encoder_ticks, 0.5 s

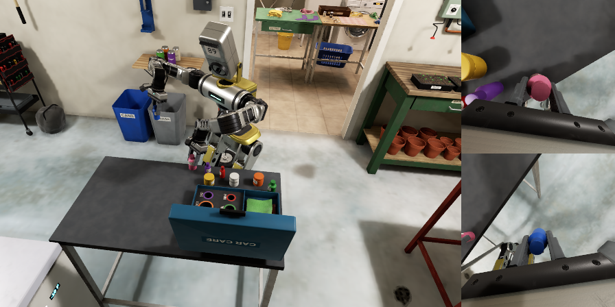R joints 99 79 -78 141 -85 95 -119, 316 -265 193, 26 0 -97, 2 -100 0, 33. L joints 110 18 -124 131 -115 64 115, 337 58 47, 34 -2 -94, -7 -100 0, 41. Torso joints 380. Base. Camera 1009 932 1040, -56 -51 -65, -69 72 4
3178,2945,1164,3655,1079,3130,698,33,3298,2252,639,3543,745,2777,3362,41,380,0,0,2048

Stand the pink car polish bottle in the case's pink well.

3178,2946,1165,3655,1079,3130,698,29,3298,2251,639,3543,745,2778,3362,37,380,8,0,2084
